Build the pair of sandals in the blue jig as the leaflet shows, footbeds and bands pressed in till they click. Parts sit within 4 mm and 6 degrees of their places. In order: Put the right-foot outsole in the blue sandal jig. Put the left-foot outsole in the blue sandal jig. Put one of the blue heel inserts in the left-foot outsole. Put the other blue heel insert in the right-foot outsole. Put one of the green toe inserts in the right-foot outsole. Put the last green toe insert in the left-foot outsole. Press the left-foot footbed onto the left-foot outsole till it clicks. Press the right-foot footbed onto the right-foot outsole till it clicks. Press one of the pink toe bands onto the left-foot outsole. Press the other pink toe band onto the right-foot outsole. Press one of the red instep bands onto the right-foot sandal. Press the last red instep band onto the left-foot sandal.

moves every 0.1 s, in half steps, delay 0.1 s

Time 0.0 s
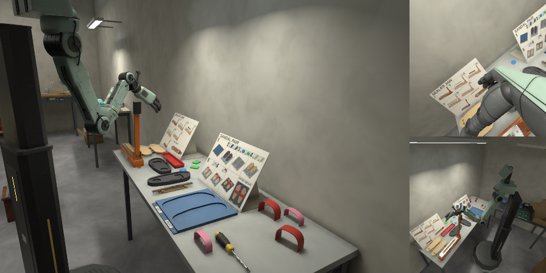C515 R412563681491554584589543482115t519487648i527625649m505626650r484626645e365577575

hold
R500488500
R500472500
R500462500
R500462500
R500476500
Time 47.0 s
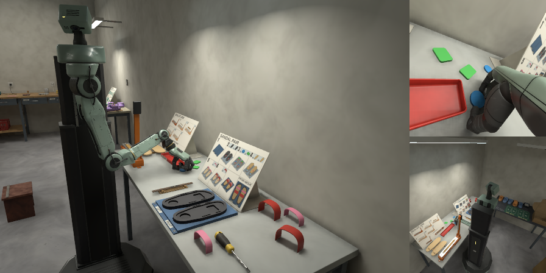C515 R468664633500600500599500483026t522525629i522587630m508552590r487548579e377626576

hold
Ri500499500
Rt500503499i500498499m500500498r500500499
Rt501504499m500499496r500500496
Rt501504499i501496499
Rm500500496r500500496
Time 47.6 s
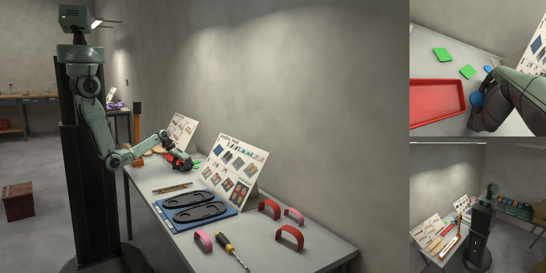C515 R468664633500600500599500483023t522527628i522585630m508552587r487549577e377626576

Rm500500496r500500497
Rm500500496r500500497
Rt500503499m500500496r500501497
hold
R500494500m501501497r500501498
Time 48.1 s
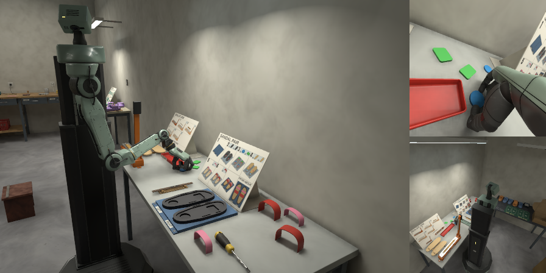C515 R468664633500600500599500483022t523527629i523585630m508552581r487549572e377626576

R500480500
R500470500m500501498r500501498
R499468496
R498472478502500499500
R496474447506500498500
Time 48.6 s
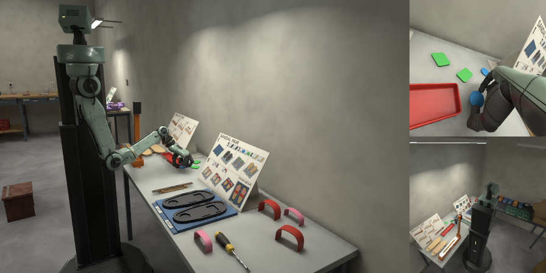C515 R468657632500600501599500483023t523527629i523584630m508553578r487551569e378626576

R492476417514504498500
R491478397524508496500
R489480389523514494500
R489482389514524496500
R490482393506532498500
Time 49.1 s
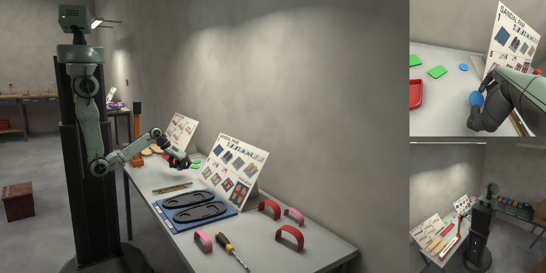C515 R466651607504598517597500475023t523527629i523584630m508553578r487551569e365629563

R492484394500536500500
R494484392498538501500
R494482392498538501500
R496482391498538501500
R500482392498538501500
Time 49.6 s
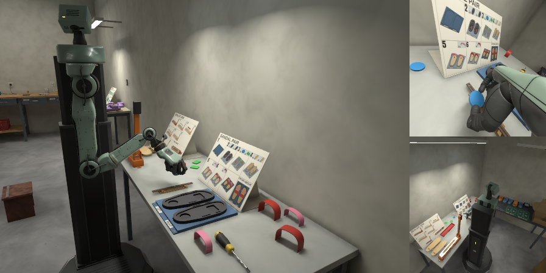C515 R464646577511598517583501444023t523527629i523584630m508553578r487551569e357629559

R504488393496538501500
R508498392496538501500
R508510392495538503500
R507518395490534509500
R505522397486528516500
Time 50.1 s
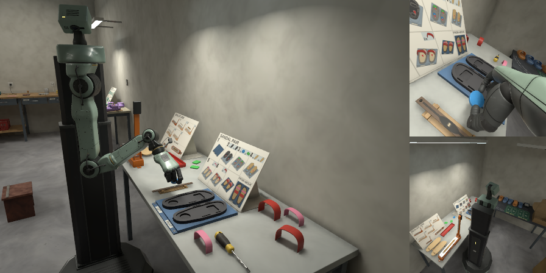C515 R465645547513598511559501419023t523527629i523584630m508553578r487551569e359629560

R505528397483520521500
R505530410486512518500
R500528432490504511500
R499520457
R499510482
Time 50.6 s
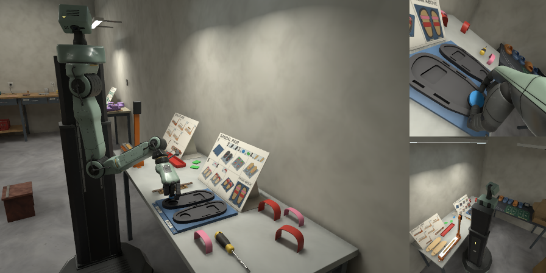C515 R465653524500600501548501412023t523527629i523584630m508553578r487551569e367629559

hold
hold
R502510499
R503518497499500502500
R501520498
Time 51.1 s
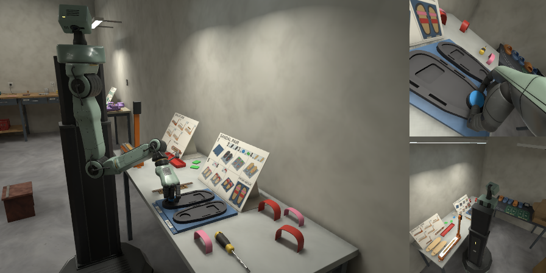C515 R465655522499600500548500412023t523527629i523584630m508553578r487551569e367629559

R502516499i500497499
R500510500t500501500i500499500
Rt500499500i500501500
hold
Rt500499500i500502501
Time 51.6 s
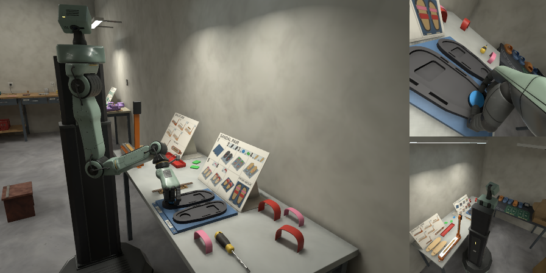C515 R465657522500600499548499412023t523527629i523585630m508553578r487551569e367629559

Rt500498500i500502501
Rt500496500i500505500
Rt497493503i498508503m500499503r500499503
Rt497493504i498508504m500499507r500499506
Rt497494504i498507504m500499508r500498507
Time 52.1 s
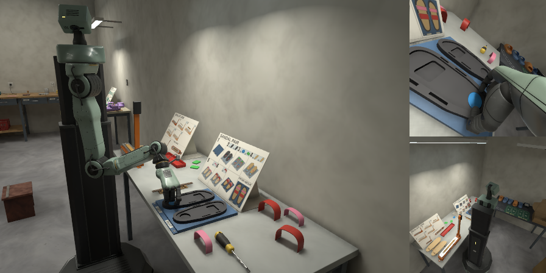C515 R465657522500600499548499412030t521522630i522589631m508552581r487550572e367629559

Rt498495503i498507503m500500507r500499506
Rt499496502m500501505r500499505
R498510501t500496502r500500503
hold
Ri499506502
Rt501496501
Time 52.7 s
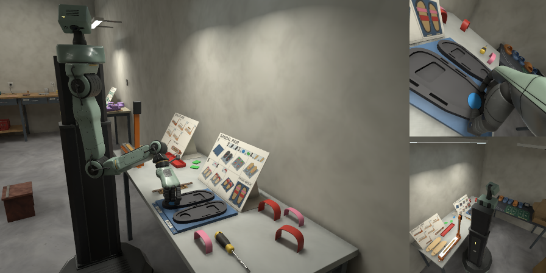C515 R465656522500600499548499412032t520521632i521591633m508553589r487548579e367629559

Rt502496501
R498508499t501495502i498508503
R498490501t502494503i498508504
R499474504t500495503
R504472524502502499500t500500501i499501501
R505478548501500498500t500503499i501495499
R505484571506500490500t500504498i501494498
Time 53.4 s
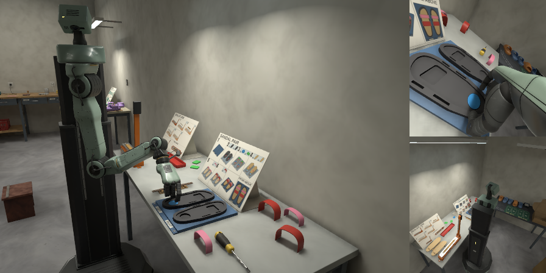C515 R466652526500600500548500412040t521517635i520598636m508553589r487548579e368628559

R504488590511500480500
R503494596516502473500
R505496596519502470500
R507496595519502470500
R508498597517504471500
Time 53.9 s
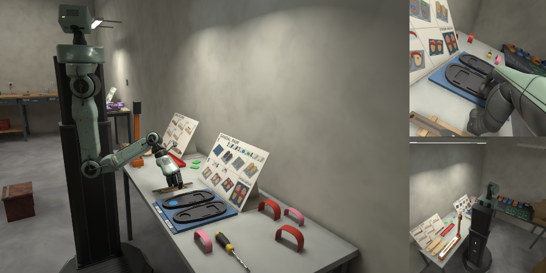C515 R468649551522597511546499411034t521520633i521593635m508553589r487548579e360629560

R510498599516506475500
R513498600511506480500
R515498602508504490500
R517500603503504497500
R521500602502506499500
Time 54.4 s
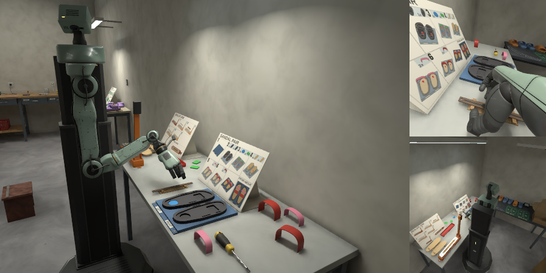C515 R472648579540590517541499409034t521520633i521593635m508553589r487548579e359629560

R523500601502506501500
R527498600501504504500
R530498597498504509500
R533500591495504518500
R537500583492504525500
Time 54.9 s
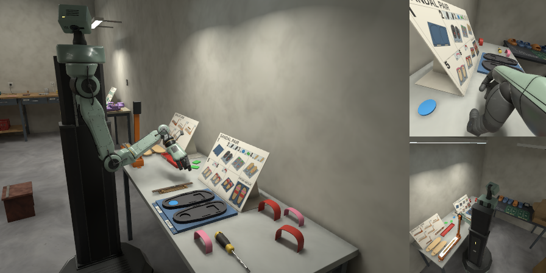C515 R479648607537592513536499407034t521520633i521593635m508553589r487548579e378626573

R539500576493502527500
R540502570492500525500
R542502563492500525500
R543504551494500522500
R545506537495500518500
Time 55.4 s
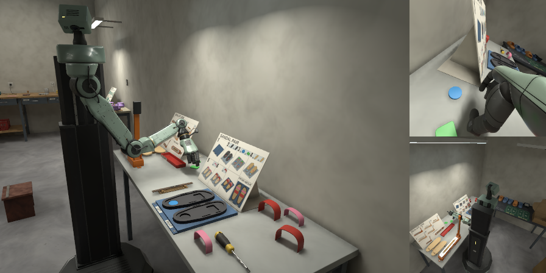C515 R489649626514599505534500406034t521520633i521593635m508553589r487548579e401614595

R547510529494500516500
R549514512495498514500
R549520491499498511500
R541524476
R528524472500500500500
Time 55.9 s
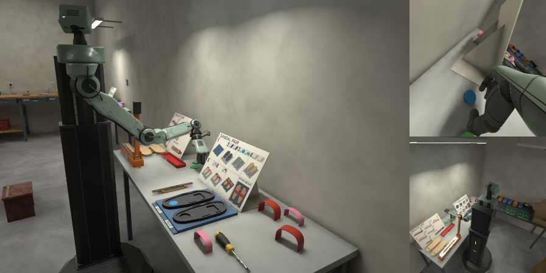C515 R503654629500600500534500406034t521520633i521593635m508553589r487548579e419598604

R514516482
hold
R500500500
hold
R499502498
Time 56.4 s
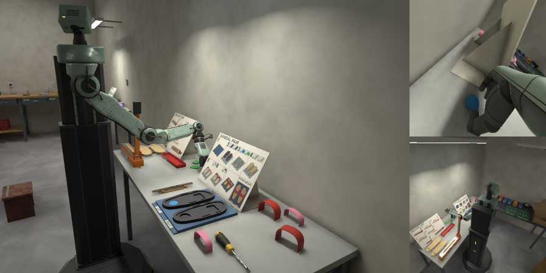C515 R505657626500600500534500406034t521520633i521593635m508553589r487548579e420597603

R498516499
R498532499501500502500
R498534499
R499526498
R500516500
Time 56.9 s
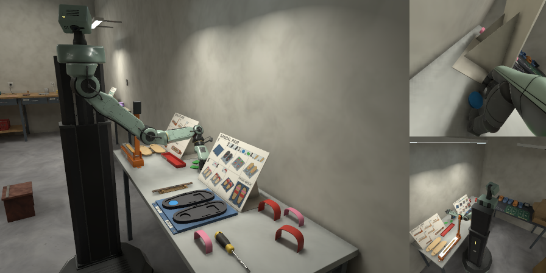C515 R504663626500600500534500406033t520520633i521592634m508553589r487548579e421597603

hold
Rt502503496i501496496
Rt502505496i501495496
Ri501495497
Ri501496500
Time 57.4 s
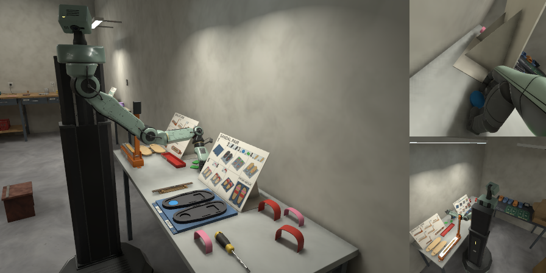C515 R504664626500600500534500406028t522524629i522588630m508553589r487548579e421597604

Rt500502500i500496501
Ri500496500
Rt500501500i500499500
Rt500503499i500498499m500500499r500500499
Rt500504499i500497499m500500496r500500496
hold
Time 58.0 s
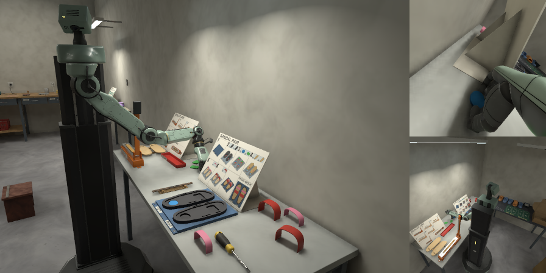C515 R504664626500600500534500406024t522526629i522585630m508553589r487548579e421597604

Rt500504499i500496499m500500496r500500496
Rm500500496r500500497
Rm500500496r500500497
Rm500500496r500501497
hold
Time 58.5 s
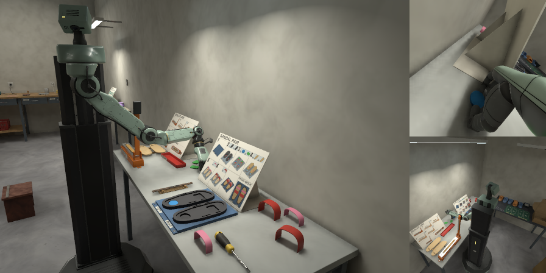C515 R504664626500600500534500406023t522527629i522585630m508553581r487549572e421597604

R500494500m500500497r500501498
R500480500
R500472500i501496499r500501498
R498470501
R486470508
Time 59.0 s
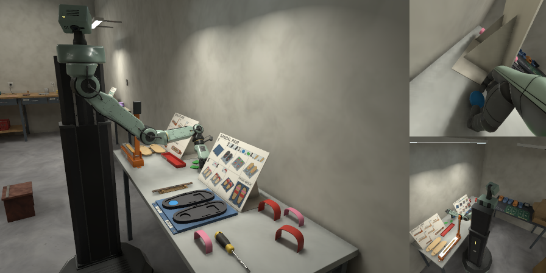C515 R504659626500600500534500406023t522527629i523585630m508553578r487550569e420598603

R469472523501500498500
R453474525501500496500
R442476514502500491500
R442478493505500486500
R452482469506500484500
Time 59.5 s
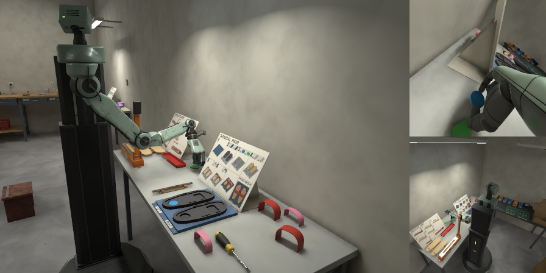C515 R492651630507600503534500406023t522527629i523585630m508553578r487551569e408608601

R462482452506500484500
R469484438507500481500
R474484428508500477500
R479484415509498473500
R482484401511496470500
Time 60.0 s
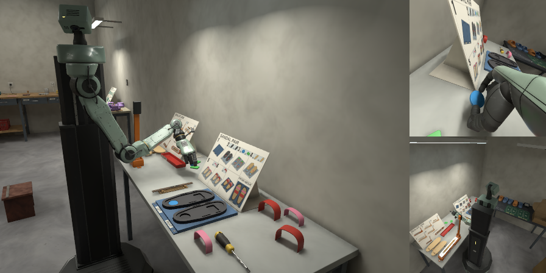C515 R485647615525596510535501406023t522527629i523585630m508553578r487551569e394619588

R484484395508496475500
R490484395504496484500
R495488396502496491500
R495490396
R495492396499498498500
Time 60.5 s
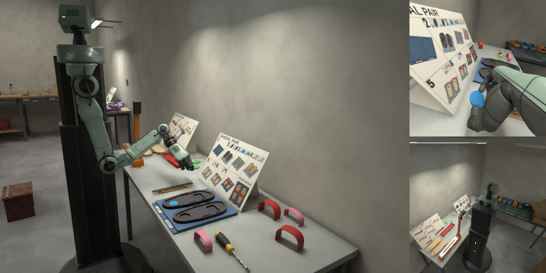C515 R482642584539590517540501408023t522527629i523585630m508553578r487551569e374628566

R497494395498496501500
R499496395498496501500
R499498395499496498500
R499502395499496498500
R497504395498496499500
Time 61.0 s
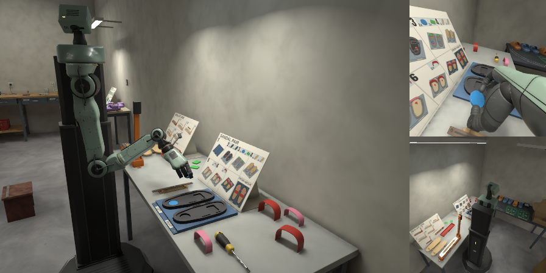C515 R481641558538590520544501410023t522527629i523585630m508553578r487551569e367629561

R499508397495498505500
R501510396491498513500
R503512398487498520500
R504516400484498527500
R506518401481498530500
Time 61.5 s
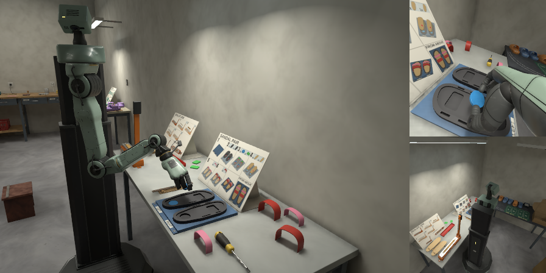C515 R481644529527595515547501412023t522527629i523585630m508553578r487551569e370628559

R506520401481500530500
R504524401483500527500
R503526402486500525500
R502526415490502517500
R499526436494502508500
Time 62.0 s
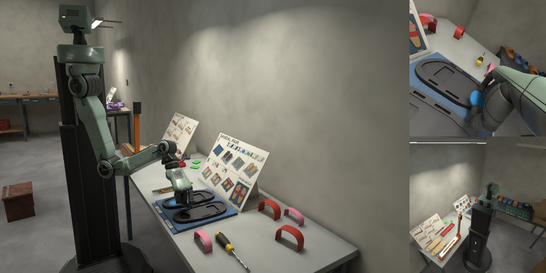C515 R481650501502600502548501412023t522527629i523585630m508553578r487551569e385625552

R500520461
R500508485
hold
R501500502
hold
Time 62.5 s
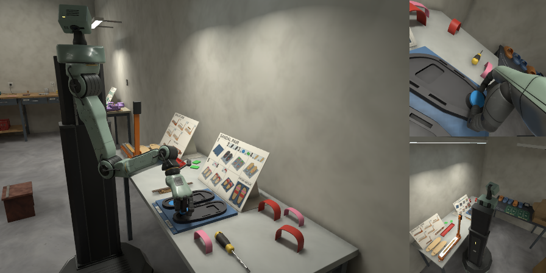C515 R480654494500600500548500412023t522527629i523585630m508553578r487551569e387625549

R502506499
R503514497498498499500
R503518497
R500518500
R500514500t501501500i500498500
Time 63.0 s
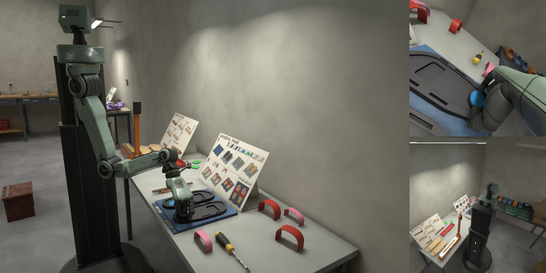C515 R481657494500600499548499412023t522527629i523585630m508553578r487551569e386625550

R500506500t500499500i500499500
Ri500501500
Rt500499500i500501500
Rt500498500i500502500
Ri500502500
Rt498494503i499506502m500500501r500500501
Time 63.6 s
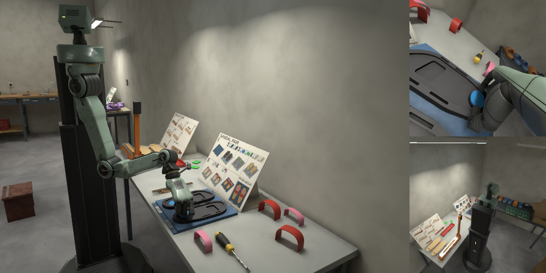C515 R481657494501600499548499412025t522526628i523586630m508553578r487551569e386625550

Rt498494504i498507504m500499505r500499505
Rt498493504i498507504m500500507r500499507
Rt499494503i498506503m500500507r500499507
Rt499495503m500500506r500499505
Ri499506502r500499503
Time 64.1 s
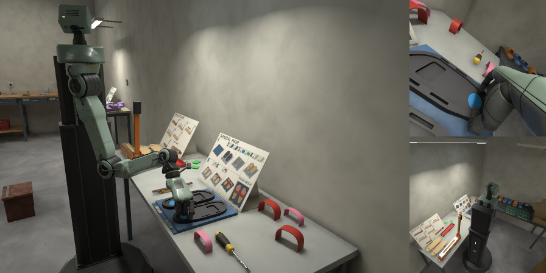C515 R481657494501600499548499413030t520522631i522590632m508553585r487549576e386625550

Rt500495502
Rm500500501r500500501
Rt501495502
R498502501t498492505i498509506
R499482502t500491506i498510507
R498472515i498509506
